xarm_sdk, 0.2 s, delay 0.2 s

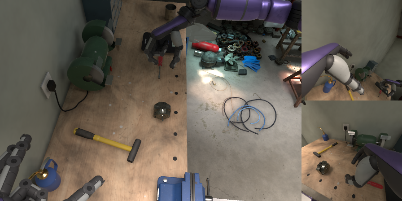R 567 -685 132, -3 57 -82, 100 5 0, 35, tips 27 36 213, 29 118 199, 11 76 130, -17 71 115, -37 68 104. L 809 -39 416, -19 -92 -35, -92 29 -27, 168, tips 26 19 216, 41 -182 218, 11 -183 219, -17 -70 116, -37 -69 104. Camera 588 149 981, 2 -58 -81, -100 -8 3
right.set_servo_cartesian([567.2, -684.8, 131.9, 179.9, -34.6, 93.1])
right.set_gripper_position(177)
right.move_thumb(26.6, 36.1, 213.2)
right.move_index(28.5, 118.0, 199.0)
right.move_middle(11.1, 76.3, 130.1)
right.move_ring(-17.1, 70.7, 115.2)
right.move_little(-37.2, 68.5, 104.4)
left.set_servo_cartesian([808.8, -39.0, 416.2, -141.8, -63.8, -142.9])
left.set_gripper_position(850)
left.move_thumb(26.3, 18.8, 216.1)
left.move_index(41.3, -182.1, 218.4)
left.move_middle(11.0, -182.9, 219.3)
left.move_ring(-17.3, -70.1, 115.8)
left.move_little(-37.3, -68.5, 104.1)

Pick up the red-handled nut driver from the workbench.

right.set_servo_cartesian([571.3, -730.9, 126.2, 179.9, -31.0, 92.1])
right.set_gripper_position(109)
right.move_thumb(29.1, 49.7, 195.4)
right.move_index(28.5, 115.0, 198.0)
right.move_middle(11.1, 76.4, 130.1)
right.move_ring(-17.2, 70.8, 115.1)
right.move_little(-37.0, 68.7, 104.2)
left.set_servo_cartesian([808.9, -39.2, 416.6, -141.7, -63.8, -143.0])
left.move_thumb(26.2, 18.5, 216.2)
left.move_index(41.4, -182.2, 218.4)
left.move_middle(10.2, -182.9, 219.3)
left.move_ring(-17.4, -69.8, 116.0)
left.move_little(-36.8, -68.5, 104.1)
